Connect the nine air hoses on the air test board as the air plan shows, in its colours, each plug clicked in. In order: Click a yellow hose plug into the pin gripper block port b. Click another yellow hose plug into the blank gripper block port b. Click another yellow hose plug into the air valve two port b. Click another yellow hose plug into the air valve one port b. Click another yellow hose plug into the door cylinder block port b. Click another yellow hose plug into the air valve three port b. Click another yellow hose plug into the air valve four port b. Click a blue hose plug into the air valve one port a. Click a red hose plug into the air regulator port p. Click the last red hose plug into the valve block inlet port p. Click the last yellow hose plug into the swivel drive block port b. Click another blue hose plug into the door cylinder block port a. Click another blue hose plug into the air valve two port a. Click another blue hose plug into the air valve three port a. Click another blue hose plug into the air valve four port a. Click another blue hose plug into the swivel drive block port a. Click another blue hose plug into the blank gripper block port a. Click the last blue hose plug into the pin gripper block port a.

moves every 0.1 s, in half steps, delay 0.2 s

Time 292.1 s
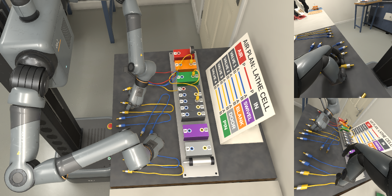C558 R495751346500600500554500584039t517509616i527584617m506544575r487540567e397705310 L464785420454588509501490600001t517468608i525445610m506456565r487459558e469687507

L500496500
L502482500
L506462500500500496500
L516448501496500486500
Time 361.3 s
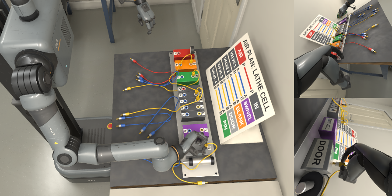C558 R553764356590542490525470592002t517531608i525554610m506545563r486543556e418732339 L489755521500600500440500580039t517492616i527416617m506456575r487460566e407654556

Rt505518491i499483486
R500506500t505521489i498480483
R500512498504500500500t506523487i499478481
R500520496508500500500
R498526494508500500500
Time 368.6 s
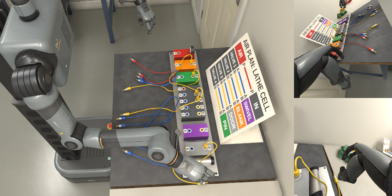C558 R544756324541591507568474432011t517527607i526566609m506544575r487540567e422738358 L489755521500600500440500580039t517492616i527416617m506456575r487460566e407654556

R504520492518530505500e522496505
R500522496518532505500e518494501
R500522500518532503500e516494501
R498522500518532503500e518494505
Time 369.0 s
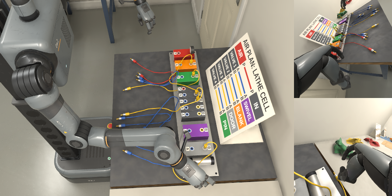C558 R545761322540591511551488415011t517527607i526566609m506544575r487540567e427737359 L489755521500600500440500580039t517492616i527416617m506456575r487460566e406654556

R498524502520530505500e518494499 L500500500
R500524502520530505500e520492501
R500524502518532503500e522492509
R500522502518532503500e520492501
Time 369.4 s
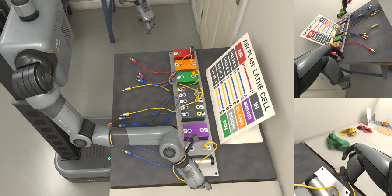C558 R545766322541590515529503404011t517527607i526566609m506544575r487540567e431735359 L489755521500600500440500580039t517492616i527416617m506456575r487460566e407654556

R498526502518528505500e520492497
R498536500512520504500e514494502
R498548500506510502500
R500546500
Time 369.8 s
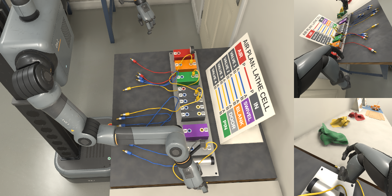C558 R545771322542589518507516402011t517527607i526566609m506544575r487540567e435734360 L489755521500600500440500580039t517492616i527416617m506456575r487460566e406654556

R500534500
R500518500
hold
hold
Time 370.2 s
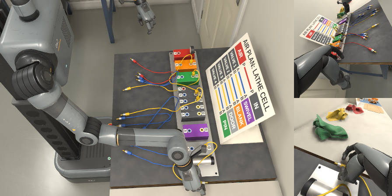C558 R545780322542589518505518402011t517527607i526566609m506544575r487540567e435734360 L489755521500600500440500580039t517492616i527416617m506456575r487460566e407654556

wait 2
R498502498
R496506496
R494508496
R494508496
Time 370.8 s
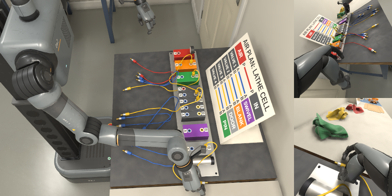C558 R544781322542589518505518402011t517527607i526566609m506544575r487540567e435734360 L489755521500600500440500580039t517492616i527416617m506456575r487460566e407654556

R496508496
R496510496500502500500
R498510498
R498512500
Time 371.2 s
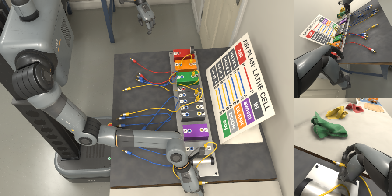C558 R543783321542589518505518402011t517527607i526566609m506544575r487540567e434734360 L489755521500600500440500580039t517492616i527416617m506456575r487460566e407654556

R500510500
R500510500
R500510500
R500500500
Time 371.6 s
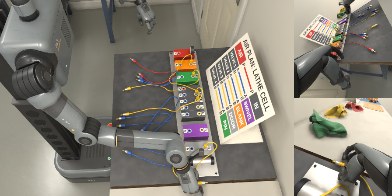C558 R543785321542589518504518402011t517527607i526566609m506544575r487540567e434734360 L489755521500600500440500580039t517492616i527416617m506456575r487460566e407654556

hold
hold
hold
hold
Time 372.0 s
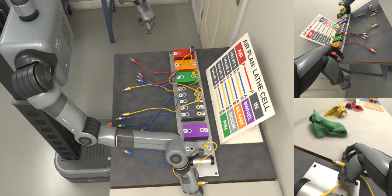C558 R543785321542589518504518402011t518527607i526566609m506544575r487540567e434734360 L489755521500600500440500580039t517492616i527416617m506456575r487460566e407654556

hold
R500500502498500500500t500501500i500499500
R500500502496500500500t500505500i500495500
R500502502494500500500
R500502502494500498500i500495500
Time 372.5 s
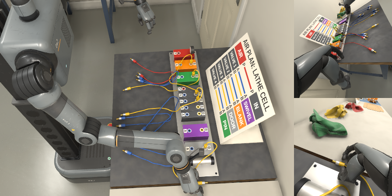C558 R543785321542589517504516401009t518528607i526564609m506544575r487540567e434734360 L489755521500600500440500580039t517492616i527416617m506456575r487460566e407654556

R498502502494500498500i499495500
R498504500496500500500i499495500
Rt499501501i499495500
Rt499498500i500499499
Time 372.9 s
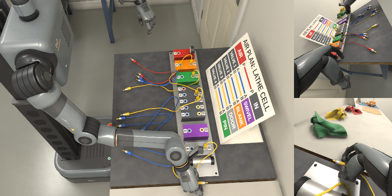C558 R543785322543589513504512401002t518532607i525558609m506544575r487540567e434734361 L489755521500600500440500580039t517492616i527416617m506456575r487460566e407654556

R500504500t500507497i499493496m500500499r500500499
Rt502516492i499486490m500500497r500500497
Rt503522488i499481486
Rm500500497r500500497
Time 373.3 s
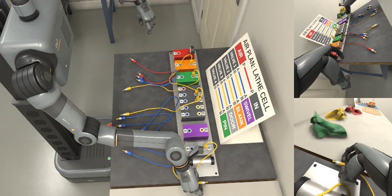C558 R543785321543589513504512401002t517532607i525557608m506544574r487540565e434734361 L489755521500600500440500580039t517492616i527416617m506456575r487460566e407654556

Rt504522488i498479486m500500497r500500497
Rm500500497
Rm500500497r500500497
Rt505523487m500500497r500500497
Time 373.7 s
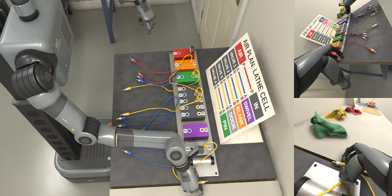C558 R543785321543589513504512401001t517533608i525556609m506544570r487540562e434734361 L489755521500600500440500580039t517492616i527416617m506456575r487460566e407654556

R500504500
R500496500t505523486m500500497r500501497
R498484500
R498462500t505521487i499480485m500500497
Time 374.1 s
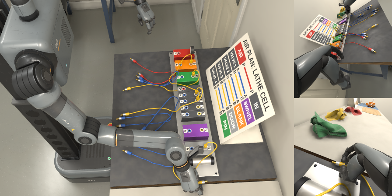C558 R543784321543590513504512401001t517533608i525556610m506544567r487541558e434734361 L489755521500600500440500580039t517492616i527416617m506456575r487460566e407654556

R494446500498498500500t504517490i499484488m500500497r500501499
R494444498494486498500t503512493i499488492r500501498
R494454494490474496500m500501498r500501499
R494460490488468496500t503511494i499489493r500501499
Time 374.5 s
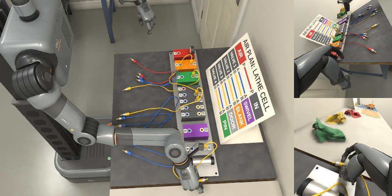C558 R542774322543590513509510401001t517533608i525556610m506544563r487542556e431735360 L489755521500600500440500580039t517492616i527416617m506456575r487460566e407654556

R492462492488466496500m500501500r500501500
R492464492488466494500m500500501
R490466494486466494500
R486466494486466496500e461498459
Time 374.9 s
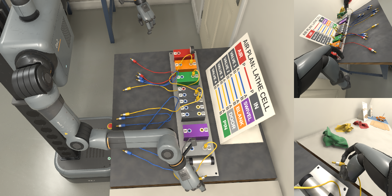C558 R541766320542590515533500406001t517533608i525556610m506545562r486543556e424736355 L489755521500600500440500580039t517492616i527416617m506456575r487460566e407654556

R484466497488466496500
R484468497488466494500t503513493i499487491r500500501
R482470497488466494500t503512494i499488492
R480472499488466496500t503511495i499489493
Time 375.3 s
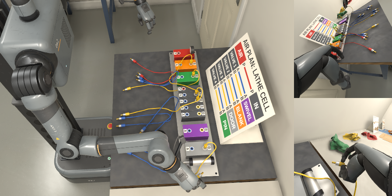C558 R537759319541590515556489418001t517533608i525556610m506545563r486543556e416736346 L489755521500600500440500580039t517492616i527416617m506456575r487460566e407654556

R478474501488466496500t503513493i499487491
R478476501488466494500t503511495i499489493
R476478503488466494500t503512494i499488492
R476478505488466496500t504514493i499486491
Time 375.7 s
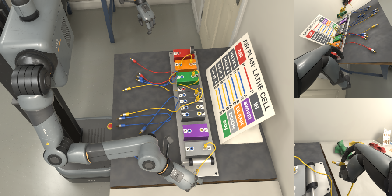C558 R533753320540590517574479436001t517533608i525556610m506545563r486543557e407733338 L489755521500600500440500580039t517492616i527416617m506456575r487460566e407654556

R478480509486466496500t503512494i499488492e462462447
R480482513486466496500t504514493i499486491e466460449
R481484517488466496500t504516491i499484489
R483484523488466494500t505519490i499482487
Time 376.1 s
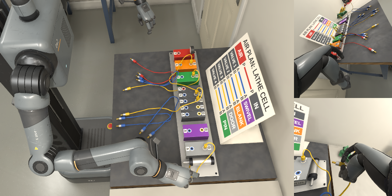C558 R528749322538591516587471460001t517533608i525556610m506545563r486543557e399725327 L489755521500600500440500580039t517492616i527416617m506456575r487460566e407654556

R485486527488464494500t505521488i499481485
R487490528488464496500t505523486i498479483
R489490532488466496500
R491492534488466496500
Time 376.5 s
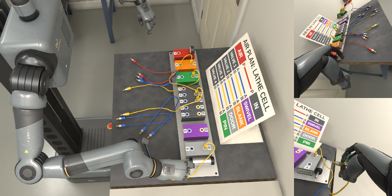C558 R525746327537591517593465487001t517533608i525556610m506545563r486543557e395716318 L489755521500600500440500580039t517492616i527416617m506456575r487460566e407654556

R495492536488466496500
R497494538488466496500
R497494540486466496500t505521487i498481485
R497496542486466496500t506523486i499479483
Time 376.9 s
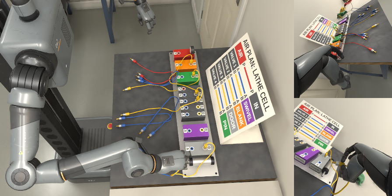C558 R523744336535592517592463514001t517533608i525556610m506545563r486543557e396705311 L489755521500600500440500580039t517492616i527416617m506456575r487460566e407654556

R499498544488466496500
R501498544488464496500
R501498544488464496500
R501498544488466494500
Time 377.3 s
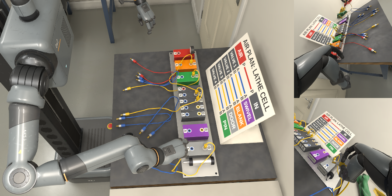C558 R523744345533593516583463541001t517533608i525556610m506545563r486543557e402693305 L489755521500600500440500580039t517492616i527416617m506456575r487460566e407654556

R501498544488466494500
R502500546486466496500
R503500544488468496500
R503500540490472496500
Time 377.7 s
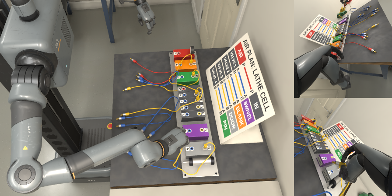C558 R523744355533593515568466564001t517533608i525556610m506545563r486543557e410686303 L489755521500600501440500580039t517492616i527416617m506456575r487460566e407654556

R501500530492478498500
R499500516496488500500t506521487i499480485
R500498506t505517490i499484488m500500499r500500499
Rt504513493i499487492m500501499r500500498
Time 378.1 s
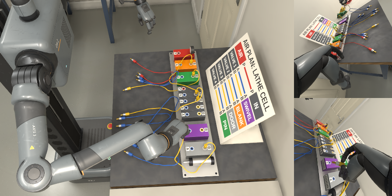C558 R524744361532594514557469576001t517533608i525556610m506545563r486543557e415688305 L489755521500600500440500580039t517492616i527416617m506456575r487460566e407654556

Rt504511494i499489493r500500499
R500500502500498498500
R506498512498496490500m500500501r500500501
R515496526493492482500
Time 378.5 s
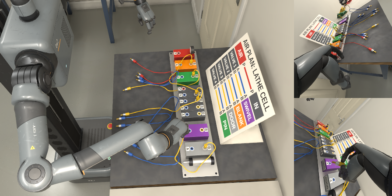C558 R524744361532594515556469577002t518533608i525556610m506546562r486543555e415689305 L489755521500600500440500580039t517492616i527416617m506456575r487460566e407654556

R521496541491488476500
R528498551491486470500
R530500555491484466500
R528502555489484466500t504513493i499487491m500499500
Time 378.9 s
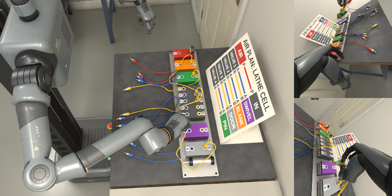C558 R529744369547588513544465583002t518533608i525556610m506546563r486543556e417694307 L489755521500600500440500580039t517492616i527416617m506456575r487460566e407654556

R528502553489484466500t504512494i499488492
R528502553491484466500t504514492i499486490
R526504553491484466500t505517491i499484489
R526508553491484466500t504514492i499486490
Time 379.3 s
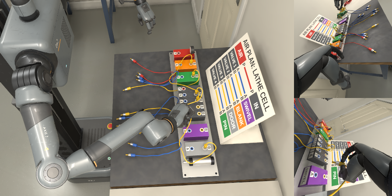C558 R536743381566574513524463590001t518533608i525556610m506545563r486543556e422702312 L489755521500600501440500580039t517492616i527416617m506456575r487460566e407654556

R526508553491484466500t501512495i499488493
R526508551491484468500t501513494i499486492
R522508549491486472500t502515493i499485490e556466506
R519508539491488474500t502513494i499487492e568438502
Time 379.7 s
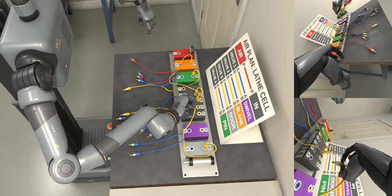C558 R542745393580557517504466594001t517533608i525556610m506545563r486543556e430704316 L489755521500600501440500580039t517492616i527416617m506456575r487460566e407654556

R519512535493488476500t503516493i499485490
R527522535493490478500t502514493i499486491
R525532541493490482500t502512494i499487492
R521544535
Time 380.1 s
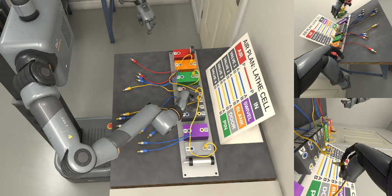C558 R548747401588542521490472596001t516533608i525556610m506545563r486543556e444695319 L489755521500600501440500580039t517492616i527416617m506456575r487460566e407654556

R515546524t503513494
R506536512500500500500
R500524502
hold
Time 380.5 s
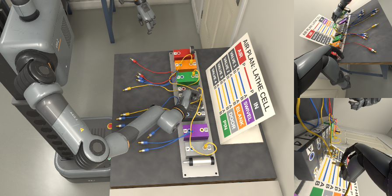C558 R551756407589539523487474596001t516533608i525556610m506545563r486543556e450699325 L489755521500600500440500580039t517492616i527416617m506456575r487460566e407654556

hold
R500500500
hold
hold
